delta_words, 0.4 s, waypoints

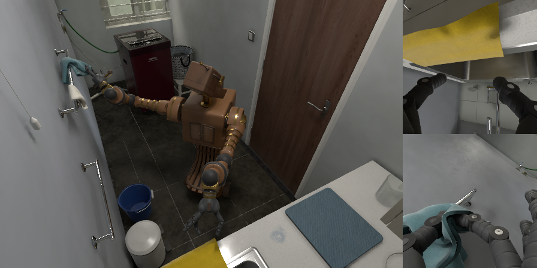R -711 677 1372, -64 -37 68, 27 72 64, 2, tips 0 -34 144, 23 78 145, 0 -14 138, -23 78 145. L 22 986 455, -5 67 -74, 100 0 -6, 62, tips 0 41 145, 23 -103 129, 0 -39 147, -23 -101 131. Camera 1998, -1 67 74, 100 1 0

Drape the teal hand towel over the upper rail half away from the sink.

R left 4 up 5 near 5 close 2t500510499i500514492m500518506r500514492 L right 0t500500500i500500500m500500500r500497497
